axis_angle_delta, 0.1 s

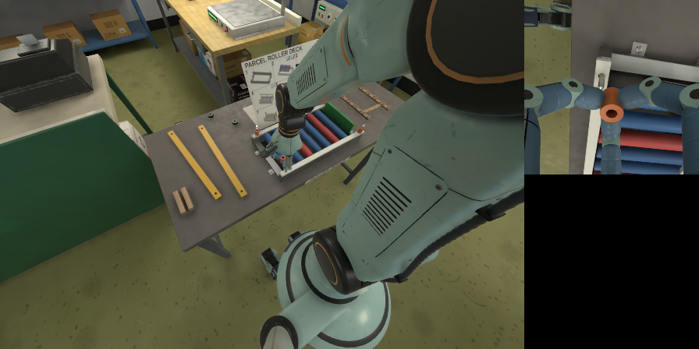R 294 -68 133, 1 0 -100, 94 -35 0, 13, tips 0 -15 132, 13 7 132, -12 6 132. Base. Head -31 60. Camera 30 176 645, 43 -26 -87, -51 -86 0

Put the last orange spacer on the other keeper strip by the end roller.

position: -0.9 -1.5 0.4; rotation: -0.73 0.68 -0.02 0.6; gripper: 0.0; thumb: 0.0 0.4 -0.2; index: -0.6 -0.4 -0.4; middle: 0.7 -0.3 -0.4
head: 0.1 0.0
